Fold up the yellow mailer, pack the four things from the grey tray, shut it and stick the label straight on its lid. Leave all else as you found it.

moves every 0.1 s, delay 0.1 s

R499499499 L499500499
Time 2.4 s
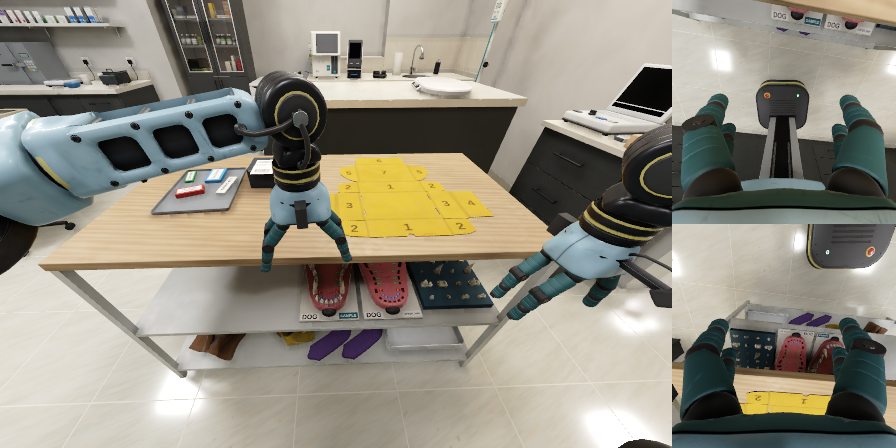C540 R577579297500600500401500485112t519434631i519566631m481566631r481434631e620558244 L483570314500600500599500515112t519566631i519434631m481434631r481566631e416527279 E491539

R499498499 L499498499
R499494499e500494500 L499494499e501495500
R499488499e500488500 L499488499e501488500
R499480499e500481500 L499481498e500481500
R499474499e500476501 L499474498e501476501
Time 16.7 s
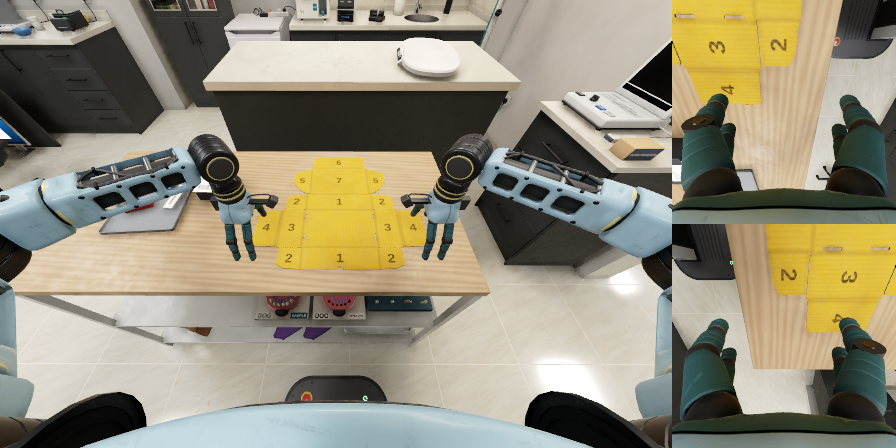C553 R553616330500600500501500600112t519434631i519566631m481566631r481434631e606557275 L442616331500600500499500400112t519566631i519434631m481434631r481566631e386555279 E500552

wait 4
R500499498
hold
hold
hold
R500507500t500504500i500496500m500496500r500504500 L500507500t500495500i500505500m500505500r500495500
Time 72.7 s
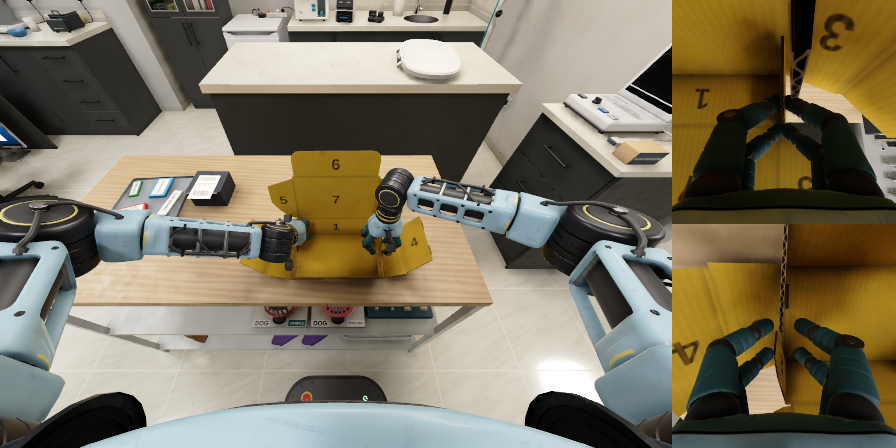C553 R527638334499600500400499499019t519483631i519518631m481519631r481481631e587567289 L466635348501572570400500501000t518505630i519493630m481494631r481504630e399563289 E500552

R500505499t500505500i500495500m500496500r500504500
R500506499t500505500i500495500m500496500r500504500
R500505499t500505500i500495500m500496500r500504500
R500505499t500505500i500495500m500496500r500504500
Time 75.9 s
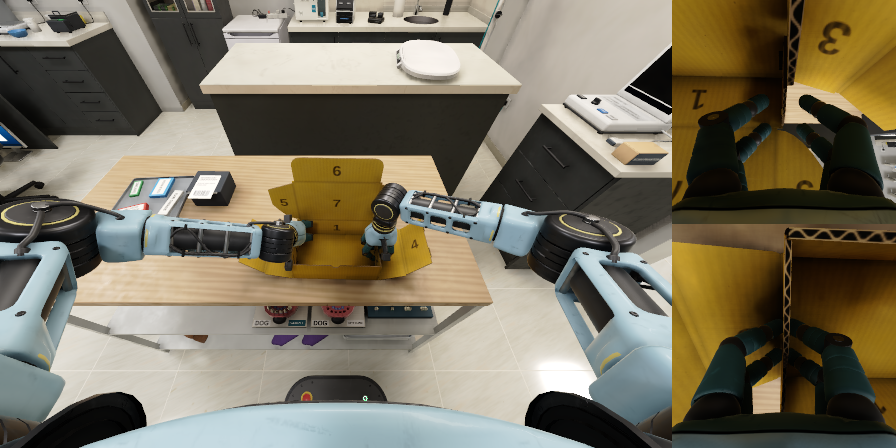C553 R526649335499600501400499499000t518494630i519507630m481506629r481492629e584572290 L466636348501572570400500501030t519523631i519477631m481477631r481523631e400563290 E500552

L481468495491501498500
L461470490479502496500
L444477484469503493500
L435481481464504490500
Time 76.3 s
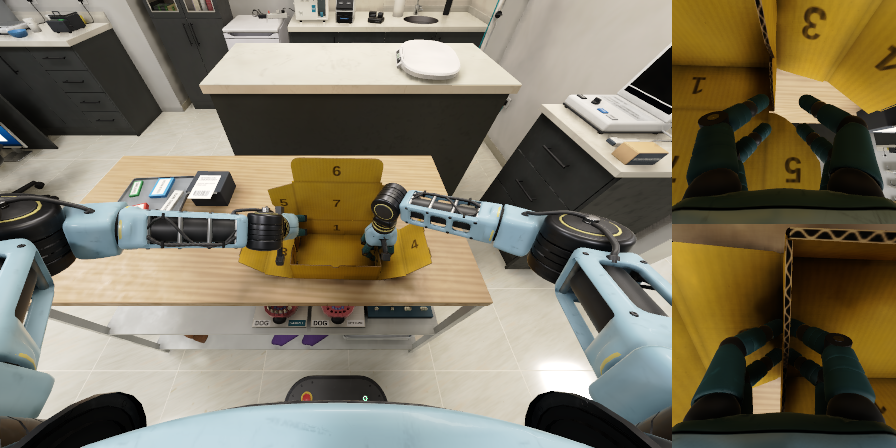C553 R526649335499600501400499499000t518494630i519507630m481506629r481492629e584572290 L461628346502578563400501502030t519523631i519477631m481477631r481523631e393557286 E500552

L432484481464504488500
L431487483466504487500
L431495487473504485500
L429505492483503483500
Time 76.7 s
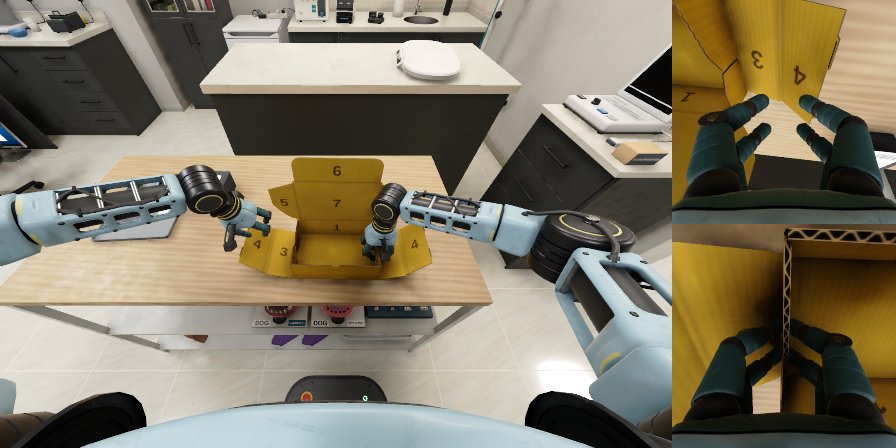C553 R526649335499600501400499499000t518494630i519507630m481506629r481492629e584572290 L439623340514595528401513503030t519523631i519477631m481477631r481523631e380551272 E500552

L441518497492502483500t500501501i500499500m500499500r500501500
L464530500498500485500e493510486
L487538500499500487500e500512498
L500542500500500488500e504514506
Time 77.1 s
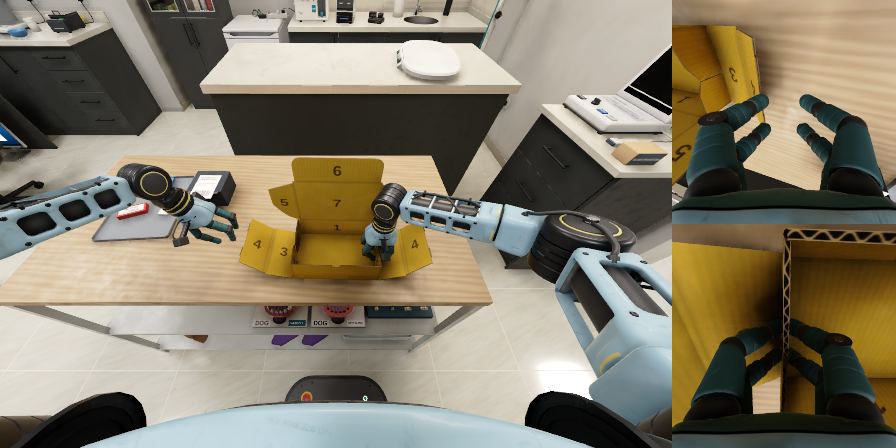C553 R526649335499600501400499500000t518494630i519507630m481506629r481492629e584572290 L420627338532594513405532503031t519524631i519476631m481477631r481523631e375553263 E500552

L511539499500500484500t500503500i500497500m500496500r500504500
L522531499500500477500
L525520500500499476500m500497500r500503500
L518509500500499483500
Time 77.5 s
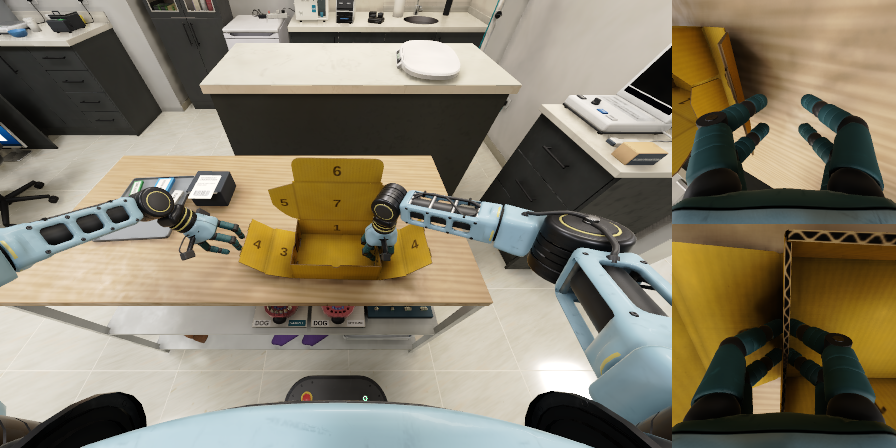C553 R526649335499600501400499499000t518494630i519507630m481506629r481492629e584572290 L422640337549586512413549503035t519526631i519474631m481474631r481526631e376559265 E500552

L510503500
L504500500
hold
hold
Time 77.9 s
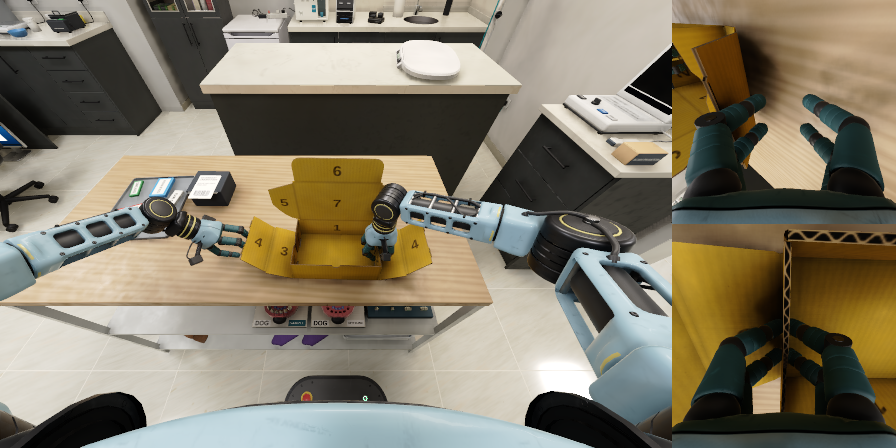C553 R526649335499600501400499499000t518494630i519507630m481506629r481492629e584572289 L427642337561578512421561502037t519527631i519473631m481473631r481527631e377562266 E500552

hold
hold
L502499499
L502498499
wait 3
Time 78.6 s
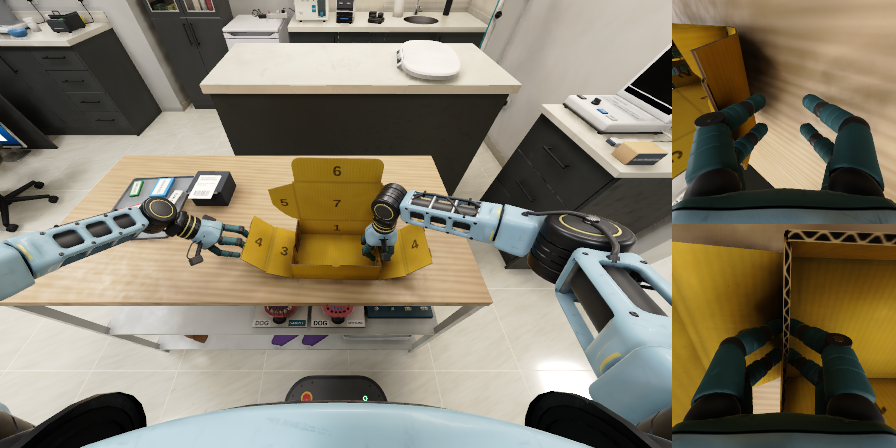C553 R526649335499600501400499499000t518494630i519507630m481506629r481492629e584572290 L427642337561578512421561502037t519527631i519473631m481473631r481527631e377562265 E500552

L514496500500500494500t500502500i500498500m500498500r500502500
Rt501514493i500478488m500483491r500518491 L527493500500501488500
Rt501521488i500468479m500473482r500528482 L538490500500501483500i500498500
Ri500468478 L541488501500501483500i500498500
Rt500521488m500473482r500528482 L541485500500500487500e505503508
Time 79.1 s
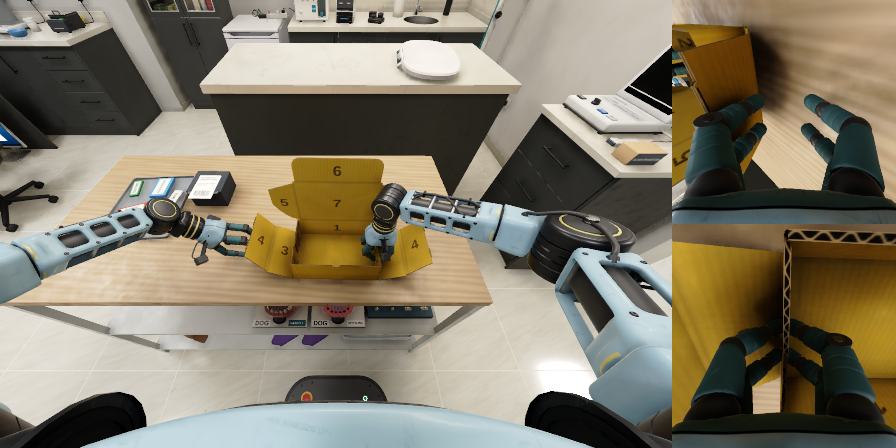C553 R526649335499600501400499499000t518494629i519507630m481506628r481493629e584572289 L434640337569572512428569503040t519529631i519472631m481471631r481529631e378564266 E500552

L540482499e503497507
Re498500501 L541482499i500498500
L542484499
L543488499
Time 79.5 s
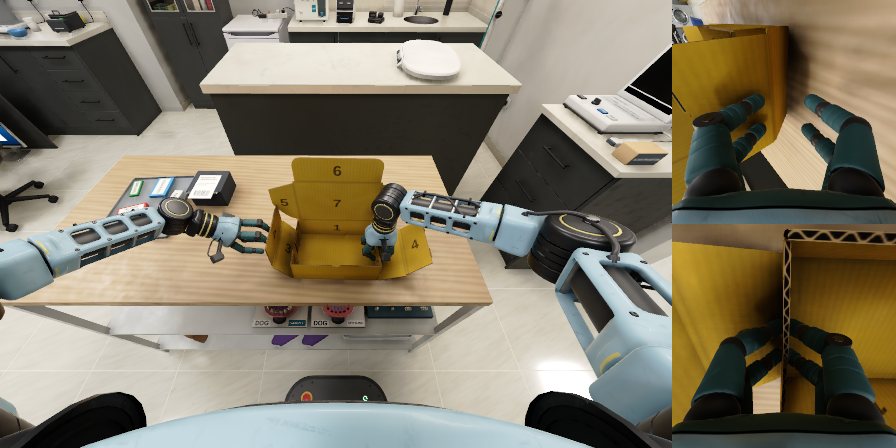C553 R526649335499600501400499500000t518495629i519507630m481506628r481493628e584572290 L447634337576563512436577503040t519529631i519472631m481471631r481529631e379564268 E500552

R502509497 L543491500i500497501
R502506497 L540495505500500502500
R502502497 L534499510500500505500i500496501
R502498497 L526502510500500511500
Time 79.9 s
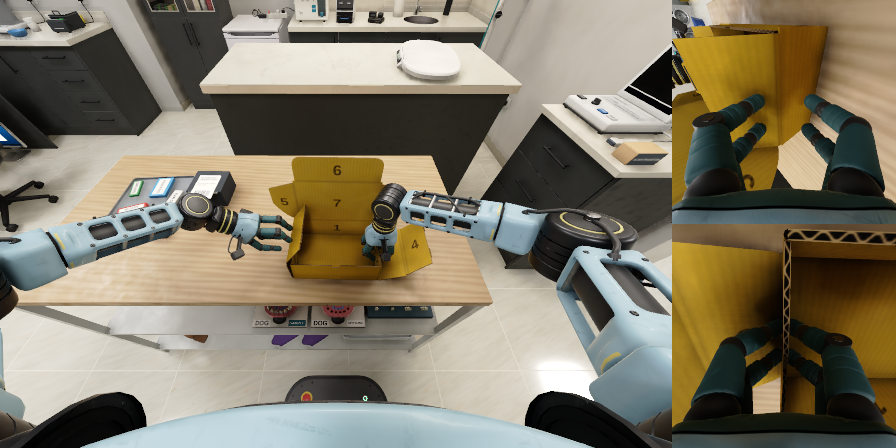C553 R526649335499600501400499500000t518495629i519507630m481506628r481493628e584571290 L460631337576564511436577503040t519529631i519472631m481471631r481529631e382564272 E500552

R502495497 L519504506500500517500
R501495498 L513503502501500522500e517471524
L510503499501500525500e521467526
R500497499500500500500 L508504498501500526500i500501501r500499500e525466527
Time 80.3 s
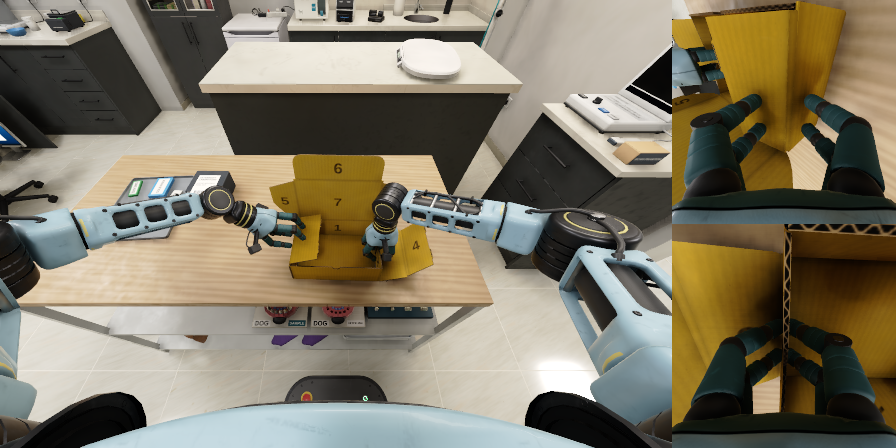C553 R526648334499600500400499500000t518495630i519507630m481506628r481493629e585570289 L467632339566574511425566503043t519529631i519469631m481471631r481529631e387559278 E500552

L507505499501500526500t500499500i500499500m500501500e529468526
L505506499501499526500t500495499i500506499m500506499r500494499e532471525
L504506499501500526500t500493498i500509498m500509498r500491498e535476524
L503507499501500526500e535486522
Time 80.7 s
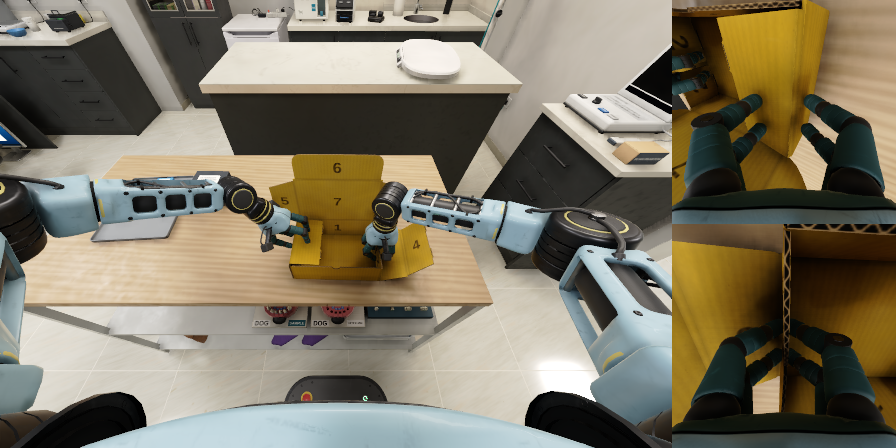C553 R526647334500600500400500500000t518495630i519507630m481506628r481493629e585570289 L469634339543590512410543504041t519527631i519470631m481472631r481527631e395549287 E500552

L503507500501500525500t500502501i500501501m500498501r500502501e536490520
L503507500502500525500r500505501e538493519
L503507499501500525500i500500501m500496501
L503506499501500526500t500501500i500500501r500502500e542501517
